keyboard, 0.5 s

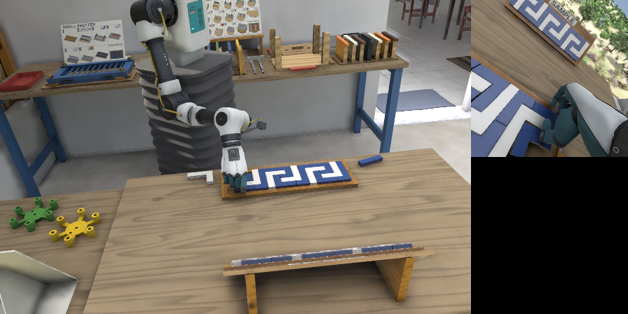R -32 693 945, 3 100 2, 8 2 -100, 16, tips 17 25 107, 17 68 107, 7 44 72, -10 41 62, -22 39 56. Base. Camera 1536, -4 52 85, 100 8 0

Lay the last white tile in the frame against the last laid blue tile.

> a66 r28 w53 j1 ring 0 0 1 little 0 0 3
